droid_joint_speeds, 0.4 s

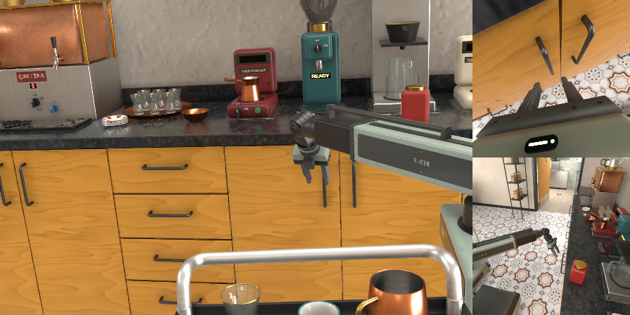R joints 48 139 -26 -72 -121, 466 -617 742, -11 -51 -85, -98 21 0, 50. Torso joints 461. Camera 326 1142 1345, 22 -94 -28, -98 -21 -8

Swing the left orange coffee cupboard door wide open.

[0.15, 0.067, 0.06, 0.05, -0.14, 0.69, -0.004]
